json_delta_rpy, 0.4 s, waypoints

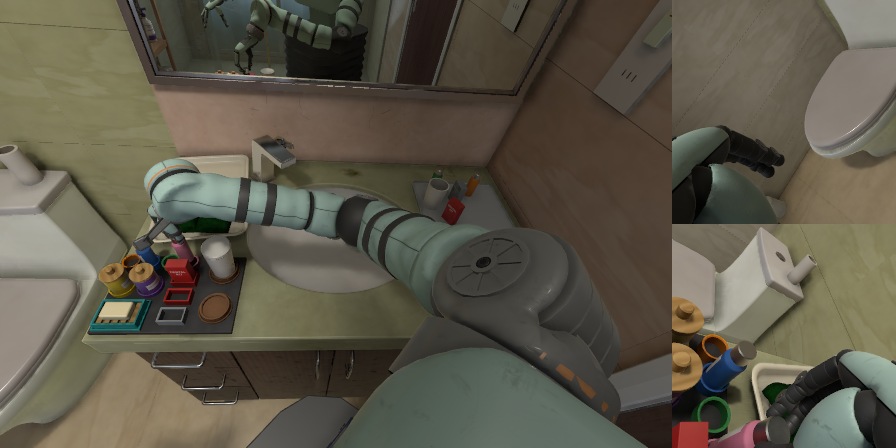R 566 -123 118, 0 0 -100, 100 9 0, 15, tips 12 25 104, 18 53 105, 3 53 105. L 399 328 137, 0 0 -100, -87 -50 0, 81, tips 13 10 103, 18 -89 104, 3 -90 105. Base. Head -46 45. Camera 98 -58 599, 42 -51 -75, -72 -69 7

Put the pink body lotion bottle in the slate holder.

{"right": {"position": {"x": -0.3, "y": -2.1, "z": -0.5}, "grip": 0.01, "thumb": {"thumb_x": 1.1, "thumb_y": 9.0, "thumb_z": -2.6}, "index": {"index_x": -0.3, "index_y": -5.4, "index_z": -1.6}, "middle": {"middle_x": 0.3, "middle_y": -2.5, "middle_z": -0.9}}, "left": {"position": {"x": -0.1, "y": -0.1, "z": 0.1}}, "base": {"forward": 0.1, "left": 0.1, "turn_left": 0.0}}
